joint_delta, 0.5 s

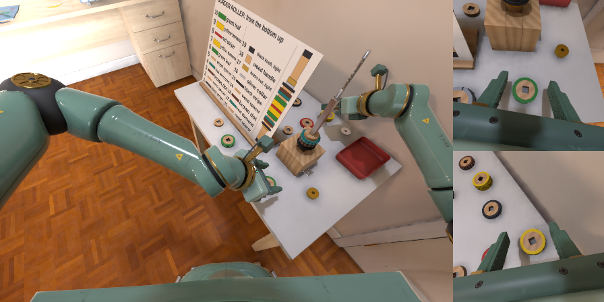R joints 36 47 -11 98 -155 73 -13, 648 -397 762, 70 10 -71, 13 -99 -1, 62. L joints 99 11 -112 120 44 -52 -103, 394 -128 758, 21 -68 -71, -95 -30 0, 62. Torso joints 168. Base. Camera 217 -3 1184, 53 -2 -85, -5 -100 0

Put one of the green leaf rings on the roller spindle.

R499499499500496498502500 L471497489480469508497500
